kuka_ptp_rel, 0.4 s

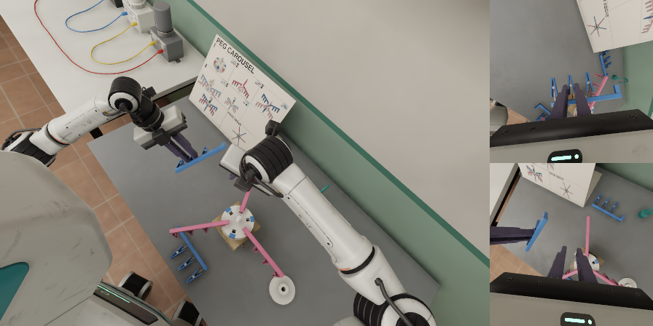R joints 105 39 -85 105 -83 84 70, 484 -105 261, 24 20 -95, -2 -98 -21, 25. L joints 63 29 -44 98 -103 93 98, 515 62 193, 15 -48 -87, 63 -63 46, 16. Torso joints 354. Base. Camera 209 -156 832, 50 8 -86, 40 -90 14

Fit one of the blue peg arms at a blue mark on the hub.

R: PTP_REL {A1 2.79, A2 -0.37, A3 5.13, A4 -0.57, A5 -2.56, A6 -5.09, A7 7.21}
L: PTP_REL {A1 -1.16, A2 -1.73, A3 3.32, A4 9.38, A5 2.11, A6 0.27, A7 24.86}
L: GRIP(0.4)
